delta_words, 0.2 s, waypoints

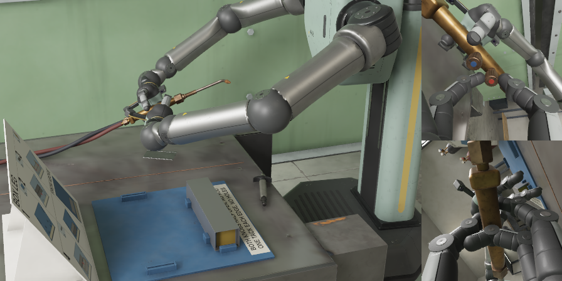R -192 736 1788, 8 4 -100, 45 89 7, 0, tips 0 -16 147, 23 13 146, 0 -19 107, -23 16 147. L -147 712 1746, 2 8 100, 37 -93 7, 16, tips 0 17 145, 23 -100 131, 0 -16 147, -23 -102 130. Base. Camera 1330, 0 42 91, 100 1 0

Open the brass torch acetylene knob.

R up 1 tipaway 0t500522491i500489496m500493499r500486494 L away 4 close 16t500477488i500503502m500534480r500506505 B500500500
